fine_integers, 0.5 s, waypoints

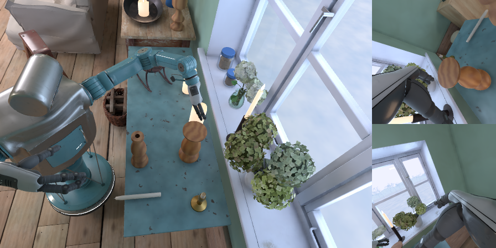R 510 -99 1349, 11 90 -42, 99 -9 7, 96, tips 15 -12 123, 21 106 124, 4 106 125. L 549 504 1062, 28 31 -91, -75 66 0, 96, tips 15 12 123, 21 -104 125, 4 -106 125. Camera 850 -161 1898, -28 53 -80, 79 61 12
50956,-9935,134921,-15840,-15179,-10849,9600,1501,-1200,12308,2122,10562,12426,404,10631,12533,54925,50363,106168,-11229,25005,2381,9600,1502,1208,12303,2112,-10416,12475,376,-10622,12513

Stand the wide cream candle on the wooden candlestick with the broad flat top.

50960,-9929,134896,-15849,-15179,-10851,9600,1500,-1198,12309,2123,10560,12426,403,10630,12534,47754,59400,99406,-10502,25106,2347,9600,1506,1237,12319,2114,-10619,12448,381,-10641,12510
